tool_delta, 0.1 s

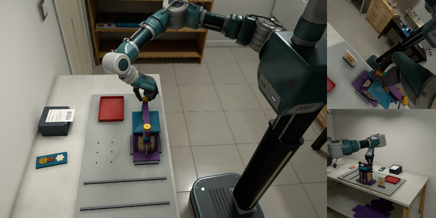R -32 680 727, 0 100 -1, 93 0 36, 17, tips 16 30 124, 24 62 125, 6 63 125, -10 43 56, -22 42 51. Base. Camera 916, 4 71 70, 100 -6 0

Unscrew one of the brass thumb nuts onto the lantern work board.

R501500500500501498485t498518494i498492498m500492496r500499500l500500500 B500500500
